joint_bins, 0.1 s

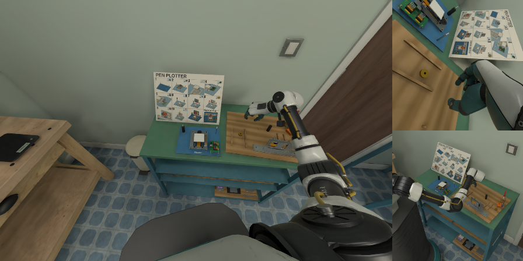R joints 24 48 83 72 -74 -69, 529 -471 114, 30 -17 -94, 53 85 2, 19, tips 15 23 125, 15 71 125, 6 44 75, -10 40 66, -21 39 60. Torso joints 358. Base. Head -15 48. Camera 82 -26 655, 62 -17 -76, -26 -97 0

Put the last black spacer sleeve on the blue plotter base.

126 136 120 134 134 128 49 128 128 128 128 128 128 128 128 128 128 128 128 128 128 128 128 128 128 128 128 128
